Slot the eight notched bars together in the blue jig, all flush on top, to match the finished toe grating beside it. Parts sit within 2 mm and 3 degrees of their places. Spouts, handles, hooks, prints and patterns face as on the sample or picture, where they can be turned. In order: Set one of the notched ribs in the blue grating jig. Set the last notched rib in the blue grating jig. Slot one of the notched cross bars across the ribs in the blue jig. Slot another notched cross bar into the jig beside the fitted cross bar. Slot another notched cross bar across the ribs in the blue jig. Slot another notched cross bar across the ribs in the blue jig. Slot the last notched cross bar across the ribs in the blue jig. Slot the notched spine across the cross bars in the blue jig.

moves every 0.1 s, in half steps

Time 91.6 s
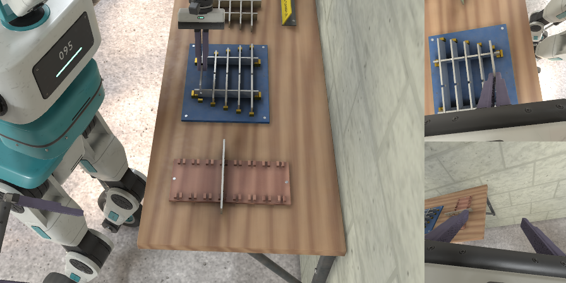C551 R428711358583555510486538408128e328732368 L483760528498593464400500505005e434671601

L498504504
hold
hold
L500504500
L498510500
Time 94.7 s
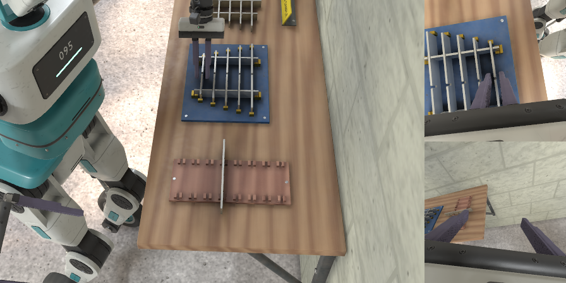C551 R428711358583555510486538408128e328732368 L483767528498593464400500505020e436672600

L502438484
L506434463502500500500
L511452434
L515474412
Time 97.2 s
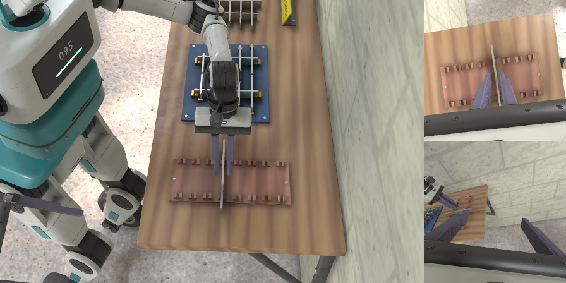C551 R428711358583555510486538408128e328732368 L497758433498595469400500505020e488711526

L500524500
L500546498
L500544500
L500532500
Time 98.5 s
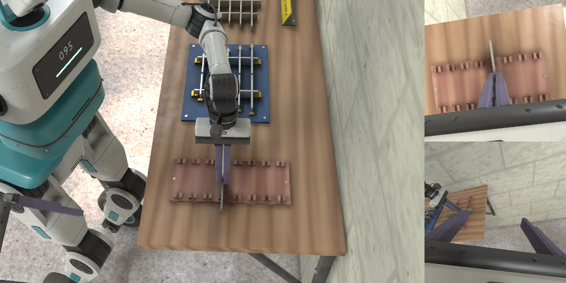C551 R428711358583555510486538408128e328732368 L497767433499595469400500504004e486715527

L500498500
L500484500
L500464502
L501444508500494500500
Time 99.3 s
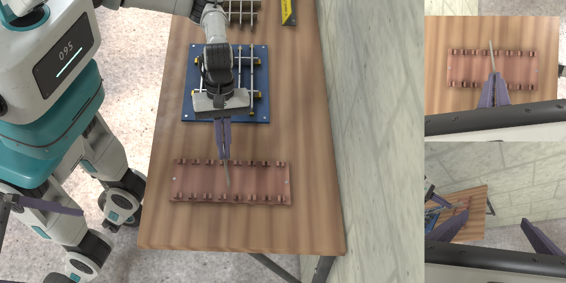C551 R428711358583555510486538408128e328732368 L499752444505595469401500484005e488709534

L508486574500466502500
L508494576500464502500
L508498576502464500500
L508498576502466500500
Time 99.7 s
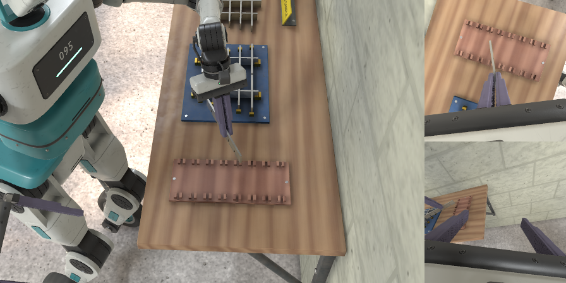C551 R428711358583555510486538408128e328732368 L500751459512595471408500461005e485709549

L508498574500466500500
L508502576500466502500
L508500576500466502500
L506500576502464500500
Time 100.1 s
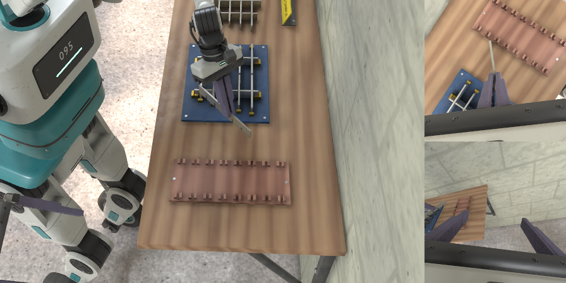C551 R428711358583555510486538408128e328732368 L502751475519595475422499438005e479707564

L508500576502464500500
L508500576502466500500
L506500576500466500500
L506500578500464502500
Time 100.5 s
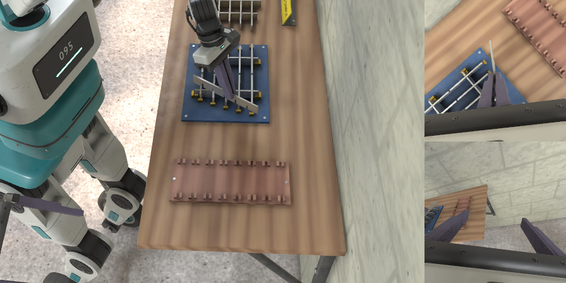C551 R428711358583555510486538408128e328732368 L504751495526595482445500417005e471703577

L506500578500466502500
L506502576502466500500
L506504576502464500500
L506506576500464500500
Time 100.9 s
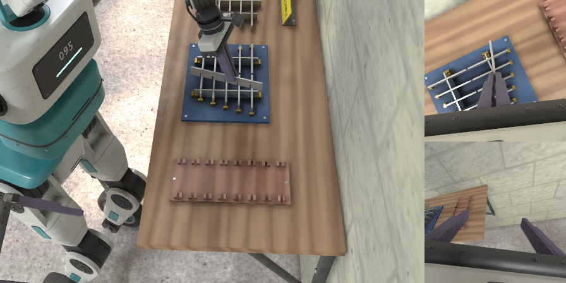C551 R428711358583555510486538408128e328732368 L506752512530595490469500405005e462696588

L506508576500466500500
L503512568502470502500
L502516556502474502500
L502520540500480500500
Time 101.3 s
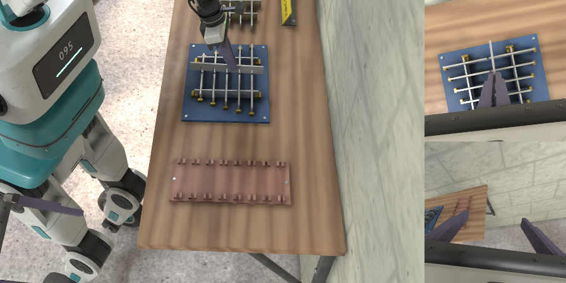C551 R428711358583555510486538408128e328732368 L507755524531595497489500401005e453688594

L503520524500488500500
L501510510
hold
hold
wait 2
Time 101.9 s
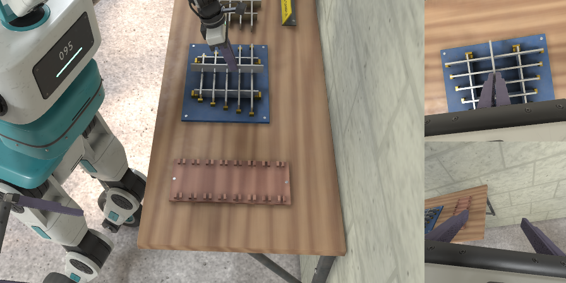C551 R428711358583555510486538408128e328732368 L507758528531595498495500400005e452687595

L500504498
L500510498
L498514500
L498512500
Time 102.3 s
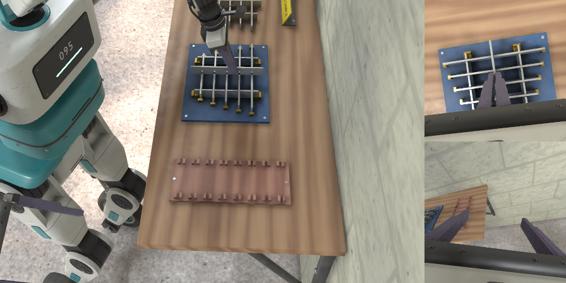C551 R428711358583555510486538408128e328732368 L507761528531595498494500400005e452688595

L500512500
L500514500
L498516500
L498516500
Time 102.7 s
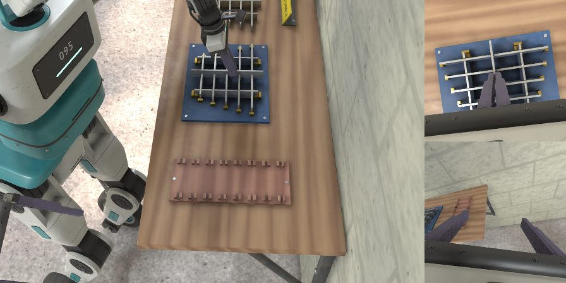C551 R428711358583555510486538408128e328732368 L507764528531595498495500400005e452688595

L498516500
L500516500
L500510500
hold
L498502500
hold
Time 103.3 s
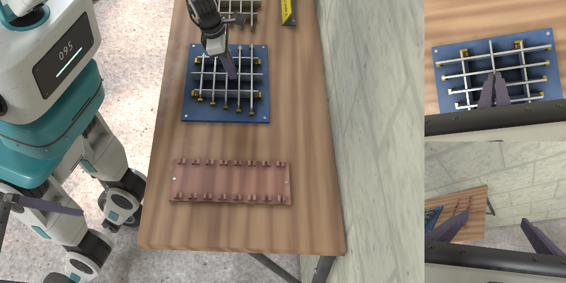C551 R428711358583555510486538408128e328732368 L507767528531595498494500400005e452689594

L500498500
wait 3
L500500500500500500518
hold
L500500500
hold
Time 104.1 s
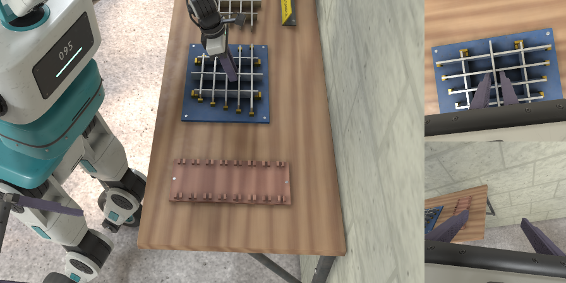C551 R428711358583555510486538408128e328732368 L507767528531595498495500400023e452689594

hold
L500482500
L498460500
L496434500
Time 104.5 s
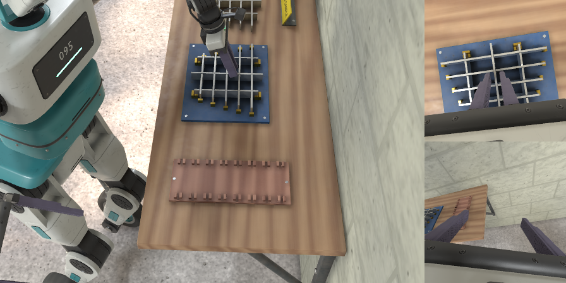C551 R428711358583555510486538408128e328732368 L507761528531595498494500400023e452688595

L494414499
L486410500
L480418500
L482436500
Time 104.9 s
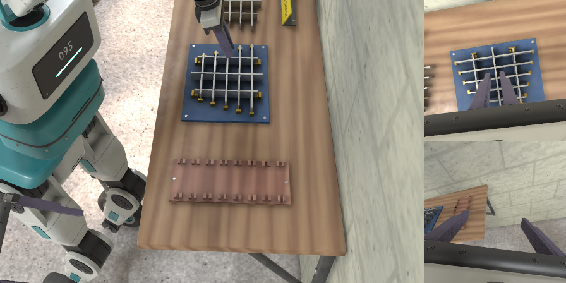C551 R428711358583555510486538408128e328732368 L504741527531595498494500400023e450684596

L484456500
L490478501
L498492500
hold
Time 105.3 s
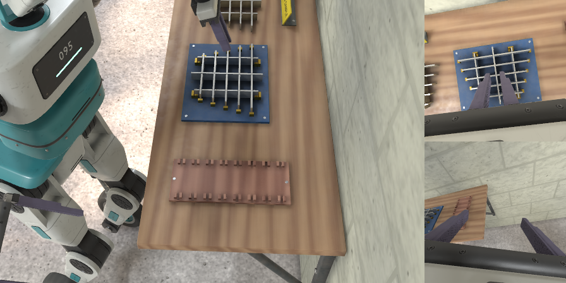C551 R428711358583555510486538408128e328732368 L502737528531595498494500400023e449683596

hold
L500502500
hold
hold
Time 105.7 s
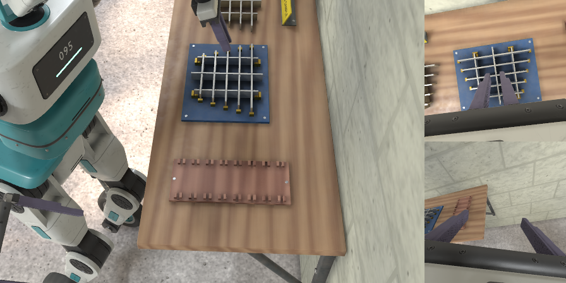C551 R428711358583555510486538408128e328732368 L502737527531595498495500400023e450683596

hold
hold
hold
hold
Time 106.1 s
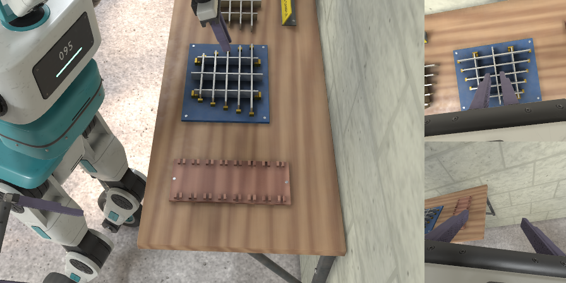C551 R428711358583555510486538408128e328732368 L502737527531595498494500400023e450683596

done
